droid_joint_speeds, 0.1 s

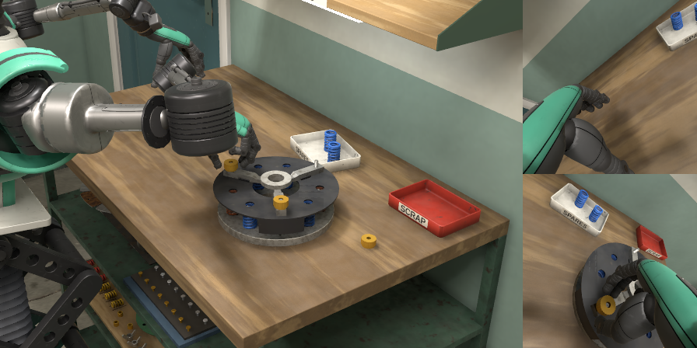R joints 118 60 -113 137 57 -83 99, 425 -175 96, -1 0 -100, 95 -32 -1, 35, tips 15 22 124, 24 72 125, 7 72 125, -10 40 66, -22 39 60. L joints 77 56 -61 126 54 -89 62, 485 154 149, 0 0 -100, -100 0 -1, 96, tips 15 12 123, 21 -106 124, 4 -106 125, -13 -107 122, -28 -104 102. Torso joints 238. Base. Camera -244 -1310 796, 48 73 -48, 84 -55 0

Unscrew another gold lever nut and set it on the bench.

[-0.29, -0.83, 0.29, -0.69, 0.87, -1.16, 2.05, 0.64, 0.000, 0.000, 0.000, 0.000, 0.000, 0.000, 0.000, 0.000, 0.000, 0.000, 0.000, 0.000, 0.000, 0.000, 0.000, 0.00, 0.00, 0.00, 0.01, 0.00, 0.00, 0.01, 0.00, 0.000, 0.000, 0.000, 0.000, 0.000, 0.000, 0.000, 0.000, 0.000, 0.000, 0.000, 0.000, 0.000, 0.000, 0.000, 0.001, 0.000, 0.000, 0.00]
